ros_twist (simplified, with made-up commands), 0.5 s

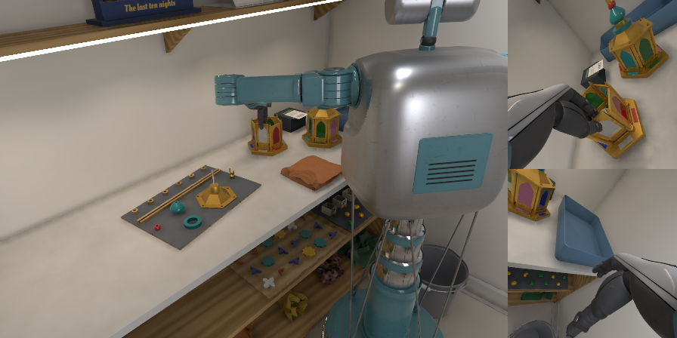R 399 -253 142, 0 0 -100, 100 0 0, 96, tips 15 -12 123, 21 106 124, 4 106 125. L 534 398 133, 5 -2 -100, -92 39 -5, 1, tips 14 -39 125, 21 -55 125, 4 -55 125. Base. Camera -878 512 733, 87 -4 -50, -8 -100 -6

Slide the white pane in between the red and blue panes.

right_twist: {linear: {x: 0.000, y: 0.000, z: 0.000}, angular: {x: 0.00, y: 0.00, z: 0.00}}
right_gripper: {position: 0.096}
right_thumb: {thumb_x: 0.000, thumb_y: 0.000, thumb_z: 0.000}
right_index: {index_x: 0.000, index_y: 0.000, index_z: 0.000}
right_middle: {middle_x: 0.000, middle_y: 0.000, middle_z: 0.000}
left_twist: {linear: {x: -0.004, y: 0.002, z: -0.008}, angular: {x: 0.00, y: 0.00, z: 0.00}}
left_gripper: {position: 0.000}
left_thumb: {thumb_x: 0.000, thumb_y: 0.000, thumb_z: 0.000}
left_index: {index_x: 0.000, index_y: 0.000, index_z: 0.000}
left_middle: {middle_x: 0.000, middle_y: 0.000, middle_z: 0.000}
cmd_vel: {linear: {x: 0.000, y: 0.000}, angular: {z: 0.000}}
